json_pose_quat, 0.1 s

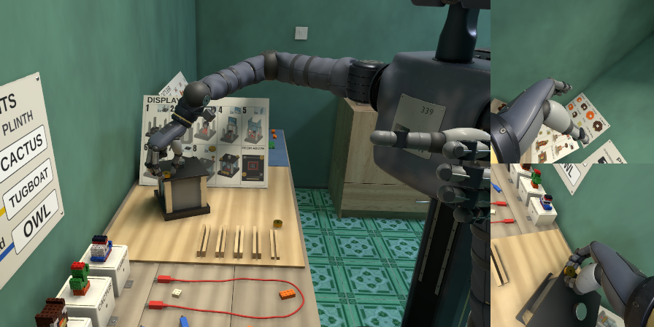R 588 -362 153, -1 0 -100, 99 16 -1, 18, tips 14 30 124, 24 63 125, 7 64 125, -9 40 59, -21 40 53. L 516 363 481, 95 -28 14, -25 -95 -22, 96, tips 15 12 123, 21 -106 124, 4 -106 125, -13 -107 122, -28 -104 102. Base. Camera 792 610 608, -37 -84 -40, -92 40 3
{"right": {"position": [0.588, -0.362, 0.153], "rotation": [0.003, -0.648, -0.761, 0.002], "gripper": 0.018, "thumb": [0.014, 0.030, 0.124], "index": [0.024, 0.063, 0.125], "middle": [0.007, 0.064, 0.125], "ring": [-0.009, 0.040, 0.059], "little": [-0.021, 0.040, 0.053]}, "left": {"position": [0.516, 0.363, 0.481], "rotation": [0.025, 0.633, -0.164, 0.756], "gripper": 0.096, "thumb": [0.015, 0.012, 0.123], "index": [0.021, -0.106, 0.124], "middle": [0.004, -0.106, 0.125], "ring": [-0.013, -0.107, 0.122], "little": [-0.028, -0.104, 0.102]}, "base": [0.000, 0.000, 0.000]}

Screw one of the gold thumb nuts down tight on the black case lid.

{"right": {"position": [0.589, -0.361, 0.152], "rotation": [-0.001, -0.779, -0.627, 0.002], "gripper": 0.003, "thumb": [0.017, 0.041, 0.121], "index": [0.023, 0.059, 0.124], "middle": [0.006, 0.059, 0.123], "ring": [-0.009, 0.041, 0.057], "little": [-0.021, 0.040, 0.052]}, "left": {"position": [0.516, 0.364, 0.481]}}
